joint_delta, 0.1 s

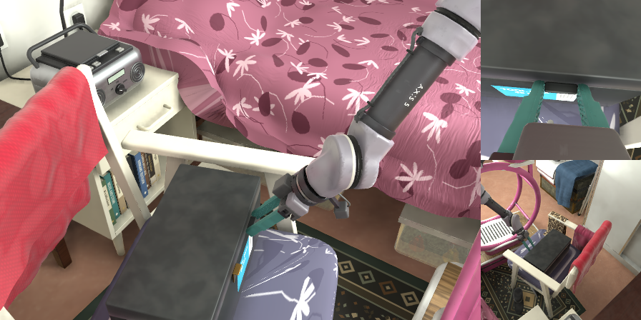R joints 156 102 30 102 -18 -29 -63, 75 -562 563, 22 -60 -77, -94 -35 0, 36. Camera 612 -212 1269, -62 -44 -65, -57 82 -1

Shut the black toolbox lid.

R499498499500499503499510
